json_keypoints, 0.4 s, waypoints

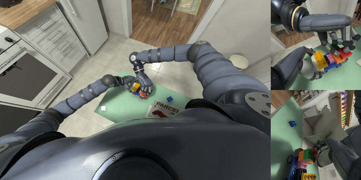R 301 -120 100, -49 20 -85, -79 -52 33, 16, tips 10 32 123, 26 69 127, 6 56 120, -10 43 56, -22 42 51. L 372 -59 57, -26 -27 -93, -72 70 0, 58, tips 15 -11 124, 24 -84 125, 6 -84 125, -10 -43 56, -22 -42 51. Base. Head -13 67. Camera 106 -12 654, 38 -8 -92, -22 -98 0
{"right": {"points": [359.0, -144.0, 202.0, 315.0, -110.2, 94.0, 286.5, -129.0, 105.8], "thumb": [10.4, 31.6, 123.4], "index": [26.4, 69.2, 127.3], "middle": [5.7, 56.3, 120.5], "ring": [-10.1, 43.2, 56.0], "little": [-22.0, 42.0, 50.6]}, "left": {"points": [403.5, -27.0, 167.9, 344.1, -31.8, 56.7, 400.2, -86.3, 56.6], "thumb": [15.1, -11.1, 124.4], "index": [23.6, -84.4, 125.4], "middle": [6.3, -84.4, 125.1], "ring": [-9.8, -43.3, 56.0], "little": [-22.1, -41.5, 50.6]}, "base": [0.0, 0.0, 0.000], "head": [-0.218, 1.175]}

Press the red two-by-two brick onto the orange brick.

{"right": {"points": [359.5, -144.6, 199.0, 310.4, -115.5, 92.9, 293.8, -126.1, 99.7], "thumb": [16.4, 50.2, 116.9], "index": [21.8, 49.6, 121.3], "middle": [5.8, 55.3, 121.5], "ring": [-10.4, 43.1, 55.9], "little": [-21.4, 41.1, 51.1]}, "left": {"points": [404.1, -27.4, 167.6, 349.9, -37.3, 56.3, 395.6, -81.7, 56.3], "thumb": [15.9, -31.8, 121.6], "index": [23.1, -73.3, 125.2], "middle": [6.2, -74.3, 123.3], "ring": [-9.9, -43.5, 56.0], "little": [-21.8, -41.5, 50.5]}}
